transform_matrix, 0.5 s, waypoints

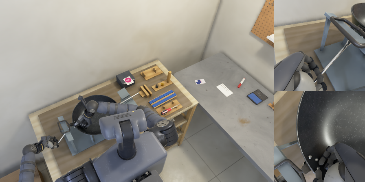R 518 122 178, -7 87 -48, 31 -44 -84, 4, tips 18 33 106, 18 61 107, 6 43 74, -10 40 66, -21 39 60. L 503 264 95, -27 -59 -76, -96 17 21, 0, tips 22 -41 105, 19 -54 107, 7 -45 63, -10 -43 56, -22 -41 51. Base. Camera -297 180 1478, 52 -33 -78, -51 -86 2
right matrix: 0.948 0.310 -0.069 0.518 0.208 -0.442 0.872 0.122 0.239 -0.842 -0.484 0.178; gripper: 0.004; thumb: 0.018 0.033 0.106; index: 0.018 0.061 0.107; middle: 0.006 0.043 0.074; ring: -0.010 0.040 0.066; little: -0.021 0.039 0.060
left matrix: -0.002 -0.963 -0.268 0.503 -0.790 0.166 -0.590 0.264 0.613 0.211 -0.761 0.095; gripper: 0.000; thumb: 0.022 -0.041 0.105; index: 0.019 -0.054 0.107; middle: 0.007 -0.045 0.063; ring: -0.010 -0.043 0.056; little: -0.022 -0.041 0.051
base: 0.000 0.000 0.000

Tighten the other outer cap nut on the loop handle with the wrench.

right matrix: 0.948 0.310 -0.070 0.518 0.208 -0.442 0.872 0.123 0.239 -0.842 -0.484 0.178; thumb: 0.018 0.033 0.107; little: -0.020 0.039 0.060
left matrix: -0.191 -0.937 -0.293 0.503 -0.760 0.330 -0.559 0.269 0.621 0.115 -0.775 0.092; gripper: 0.001; thumb: 0.021 -0.063 0.089; index: 0.027 -0.027 0.078; ring: -0.011 -0.042 0.056; little: -0.021 -0.041 0.052
